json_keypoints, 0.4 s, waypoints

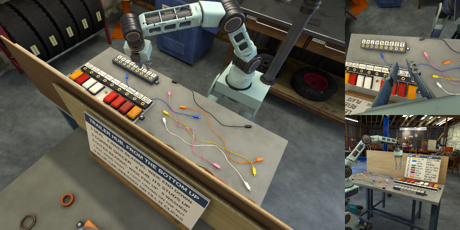R 394 -374 204, -36 -19 -91, -35 94 -6, 28. Base. Camera 941 139 836, -50 -31 -81, -56 83 3
{"arm": {"points": [437.2, -350.8, 313.8, 402.5, -396.6, 205.7, 385.9, -351.7, 202.7]}, "base": [0.0, 0.0, 0.000]}

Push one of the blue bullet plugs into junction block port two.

{"arm": {"points": [454.6, -449.3, 187.9, 406.0, -516.9, 98.2, 378.1, -477.9, 96.8]}}
